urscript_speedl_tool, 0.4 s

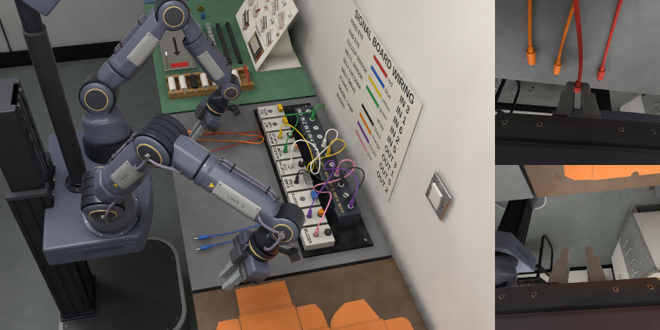R -17 1078 637, -55 82 -12, 21 0 -98, 22. L -147 1271 1307, -54 82 -18, 29 -1 -96, 11. Base. Camera 1328, 2 73 68, 100 -3 0

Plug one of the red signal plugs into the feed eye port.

speedl(in_tool([0.000, 0.000, 0.000, 0.00, 0.00, 0.00]), a=5) # right
rq_move(205) # right
speedl(in_tool([0.040, -0.029, -0.155, 0.04, 0.67, 0.18]), a=5) # left
rq_move(255) # left
set_base([0.000, 0.000, 0.000])
